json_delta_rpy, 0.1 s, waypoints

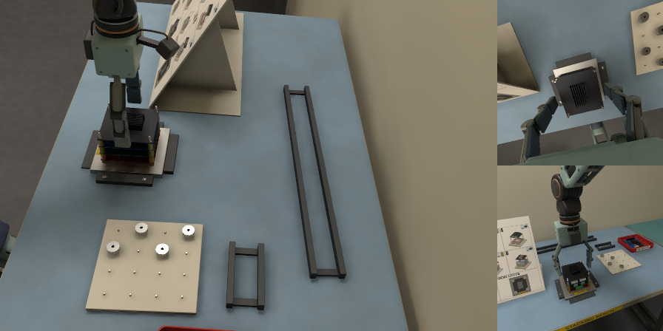R 420 143 89, 0 0 -100, 0 -100 0, 106. Base. Camera 585 -499 675, 6 68 -73, 100 1 9

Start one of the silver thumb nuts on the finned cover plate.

{"arm": {"position": {"x": 0.7, "y": -2.6, "z": 17.2}, "rotation": {"roll": 0.0, "pitch": -0.2, "yaw": -0.5}}, "base": {"forward": 0.1, "left": -0.5, "turn_left": 0.0}}
